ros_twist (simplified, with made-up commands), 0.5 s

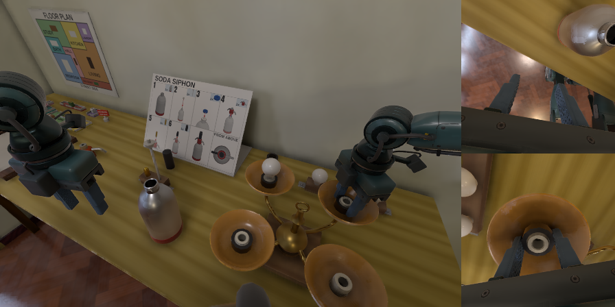R 439 -236 133, 0 0 -100, -98 -22 0, 43. L 330 301 209, 0 0 -100, -9 -100 0, 54. Base. Camera 114 7 530, 77 7 -63, 9 -100 0

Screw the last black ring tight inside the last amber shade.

right_twist: {linear: {x: -0.001, y: 0.000, z: 0.000}, angular: {x: 0.00, y: 0.00, z: -0.01}}
right_gripper: {position: 0.054}
left_twist: {linear: {x: 0.000, y: 0.000, z: 0.000}, angular: {x: 0.00, y: 0.00, z: 0.00}}
left_gripper: {position: 0.054}
cmd_vel: {linear: {x: 0.000, y: 0.000}, angular: {z: 0.000}}
